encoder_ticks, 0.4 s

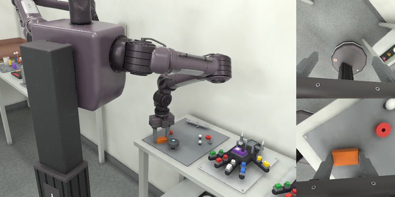R joints 75 43 -112 110 -63 -21 104, 359 -164 21, 0 0 -100, 77 -64 0, 50. L joints 147 53 -140 117 -75 27 166, 424 287 314, 0 0 -100, 39 -92 0, 110. Torso joints 800. Base. Camera -679 -684 747, 79 45 -41, 50 -87 1
2906,2538,774,3300,1334,1812,3229,50,3720,2654,450,3381,1191,2353,3935,110,800,0,0,2048

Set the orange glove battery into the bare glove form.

2924,2549,787,3326,1307,1822,3244,40,3721,2655,450,3382,1191,2353,3935,110,800,0,0,2048
